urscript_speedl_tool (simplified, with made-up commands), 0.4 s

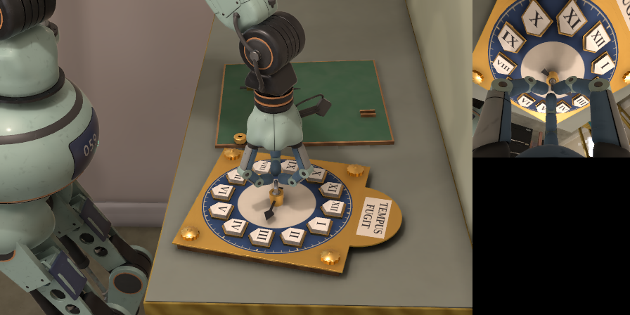R 26 722 954, 0 100 1, -4 1 -100, 10, tips 0 -14 128, 11 6 128, -11 6 128. Base. Camera 781, -3 57 82, 100 5 0

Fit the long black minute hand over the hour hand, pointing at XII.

speedl(in_tool([-0.015, -0.114, -0.061, 0.00, 0.00, 0.02]), a=5)
rq_move(197)
set_thumb([0.000, -0.021, 0.009])
set_index([0.017, 0.013, 0.008])
set_middle([-0.018, 0.009, 0.007])
set_base([0.000, 0.000, 0.000])
